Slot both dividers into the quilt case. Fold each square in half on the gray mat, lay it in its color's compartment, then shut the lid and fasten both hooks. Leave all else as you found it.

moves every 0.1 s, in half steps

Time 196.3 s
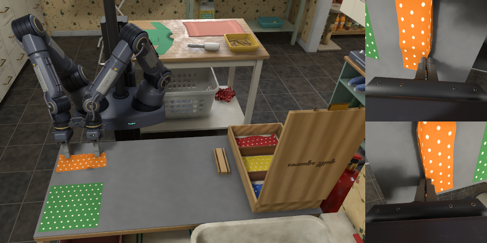C538 R383733480504595469511469405002e353614536 L414733483504595469489531594002e455621535

L500502504
hold
R500500504
hold
hold
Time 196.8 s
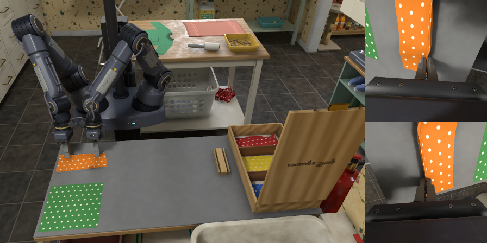C538 R383733480504595469511469406002e353614536 L414733484504595469489531594002e455621535

hold
L501498503
R500490500502500501500 L502488501502500501500
R501476498504500501500 L503476499504500501500
R503456493506500500500 L503456493506500502500
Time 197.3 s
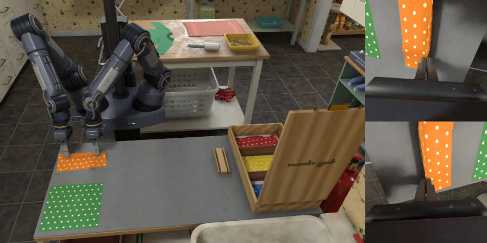C538 R383730480503596471511471405002e352614538 L414730483503596471489529595002e457620535

R507440488508500501500 L505442487508500501500
R511430487510500502500 L511430487510500502500
R520426488510500502500 L518426487510500502500
R524426492508500501500 L525426490508500501500
